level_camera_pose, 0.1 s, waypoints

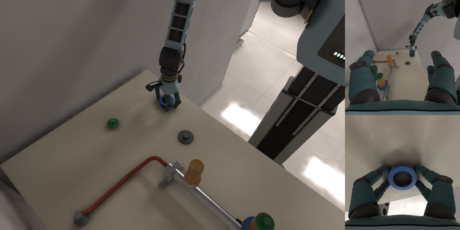R 35 738 619, -1 100 0, -50 -1 87, 56, tips 19 -36 131, 19 36 131, -19 36 131, -19 -37 131. L 422 411 168, -78 7 62, 63 10 77, 112, tips 19 66 131, 19 -66 131, -19 -66 131, -19 66 131. Base. Camera 753, 6 80 60, 100 -8 0
R509685405499600500450499587056t500500500i500500500m500500500r500500500 L606603292422507562563510577112t500500500i500500500m500500500r500500500 B500500500

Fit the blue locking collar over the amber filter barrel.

R509685405500600499450500587034t500512500i500488500m500488500r500512500 B499501500
